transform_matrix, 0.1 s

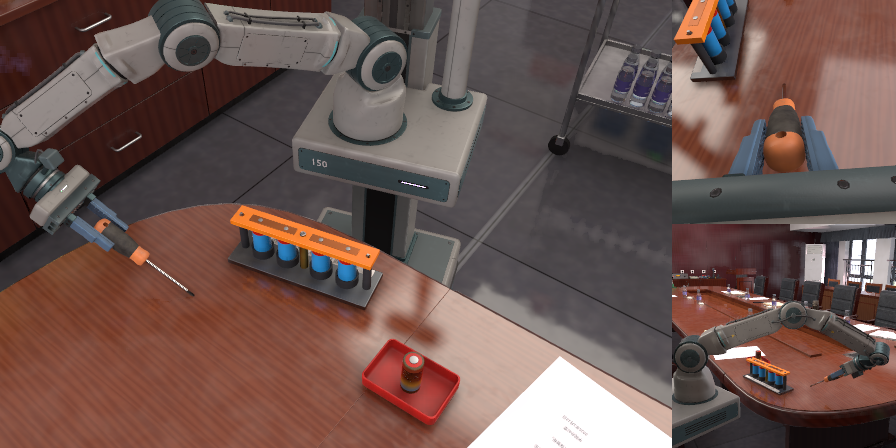R 548 -297 861, 2 80 -59, 100 -4 -1, 32. Camera 1170 320 1682, -67 -23 -71, -33 94 0
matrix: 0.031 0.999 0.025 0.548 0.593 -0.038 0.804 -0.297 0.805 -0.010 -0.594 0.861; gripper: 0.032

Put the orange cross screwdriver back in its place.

matrix: 0.032 0.999 0.026 0.546 0.596 -0.040 0.802 -0.309 0.802 -0.011 -0.597 0.832; gripper: 0.022
